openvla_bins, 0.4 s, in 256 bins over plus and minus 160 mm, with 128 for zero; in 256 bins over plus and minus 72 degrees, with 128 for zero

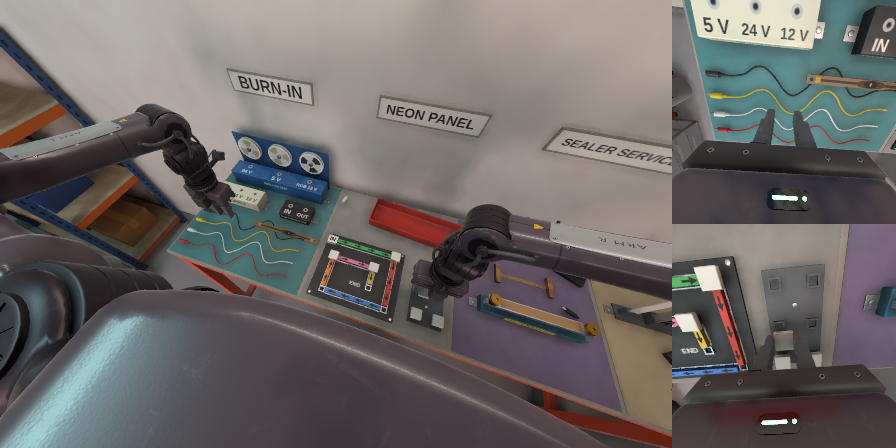R 237 177 594, 0 54 84, 94 27 -18, 27. L -335 -35 677, 0 54 84, 95 27 -17, 26. Base. Camera 1473, 0 -54 -84

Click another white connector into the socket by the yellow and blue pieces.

47 118 135 128 128 128 39 128 128 128 128 128 128 60 128 128 128
